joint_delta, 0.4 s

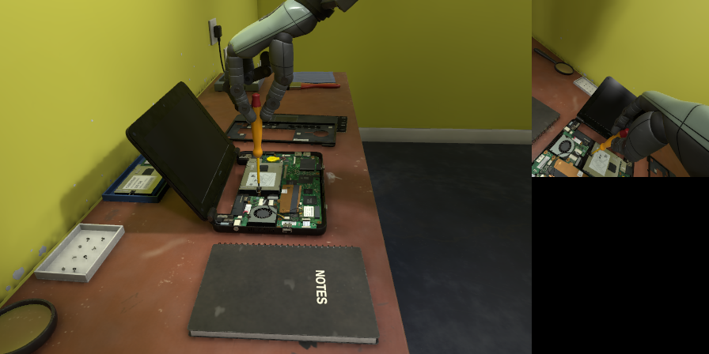R joints -58 1 96 22 -62 -36, 272 471 164, 2 7 -100, 0 100 7, 4, tips 20 45 148, 31 66 150, 8 69 150, -14 52 67. Torso joints 818. Camera -289 379 359, 86 13 -49, 13 -99 -4

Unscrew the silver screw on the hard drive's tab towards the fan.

R554573410646359206496t501517494i498492497m499491495r500500500
